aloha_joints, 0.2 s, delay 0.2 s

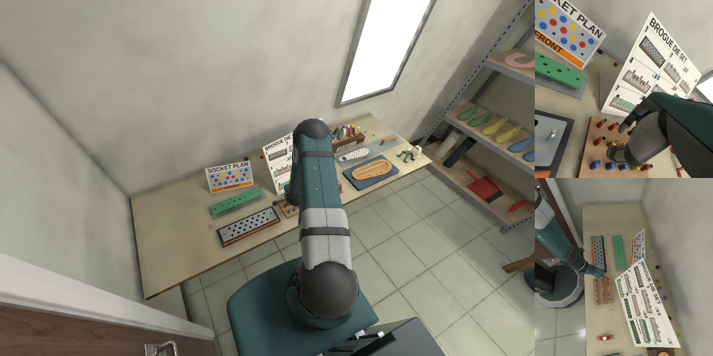R joints 23 71 108 -37 0, 524 -180 906, 2 -1 -100, 92 -39 2, 18, tips 15 22 125, 15 66 125, 6 43 74. Torso joints 905. Base. Head -23 52. Camera 10 144 1850, 57 -24 -79, -38 -92 0
[0.401, 1.233, 1.883, -0.641, -0.001, 0.18, 0.015, 0.022, 0.125, 0.015, 0.066, 0.125, 0.006, 0.043, 0.074, 0.905, 0.000, 0.000, 0.000, -0.395, 0.907]

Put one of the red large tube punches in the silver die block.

[0.387, 1.266, 1.832, -0.634, -0.002, 0.06, 0.015, 0.034, 0.123, 0.016, 0.057, 0.124, 0.006, 0.044, 0.074, 0.905, 0.000, 0.000, 0.000, -0.393, 0.908]
